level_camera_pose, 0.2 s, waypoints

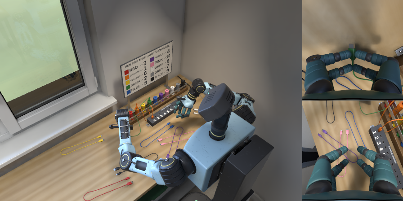R 150 1129 1026, -47 87 -18, -34 0 94, 21, tips 18 -19 131, 19 19 131, -19 18 131, -19 -19 131. L -178 1278 961, -1 100 0, 0 0 100, 5, tips 19 11 107, 19 -10 107, -19 -7 109, -19 7 109. Base. Camera 1294, -1 70 71, 100 2 0
R537782506453587482466500594021t500500500i500500500m500500500r500500500 L455819490499600500500500600005t500500500i500500500m500500500r500500500 B500500500

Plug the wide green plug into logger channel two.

R537782506453587483466500594021t500500501m500501500 L455819490500600500500500600000t500497502i500503503m500499500r500501500
